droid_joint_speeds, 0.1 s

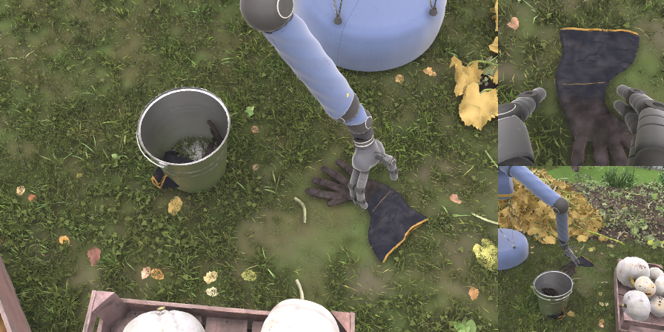R joints 59 40 -131 81 2 -28 -167, 680 -328 45, 47 10 -88, 29 -96 5, 125, tips 0 -75 177, 15 73 178, -15 73 178. Torso joints 387. Camera 1312 -914 1680, -47 13 -87, 38 92 -6

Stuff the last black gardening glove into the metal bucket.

[-0.09, -0.09, 0.01, -0.19, 0.04, 0.07, 0.02, 0.17, 0.000, 0.000, 0.000, 0.000, 0.000, 0.000, 0.000, 0.000, 0.000, 0.000]
